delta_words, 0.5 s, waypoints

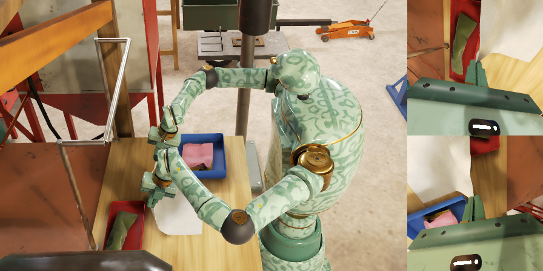R -174 1055 1069, -34 94 0, -94 -34 -1, 2. L -173 1055 848, -34 94 -1, 94 34 1, 2. Base. Camera 1235, 0 66 75, 100 0 0

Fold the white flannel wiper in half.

R left 10 down 34 near 1 tipleft 3 close 2 L left 10 down 34 away 1 tipleft 3 close 2 B500500500
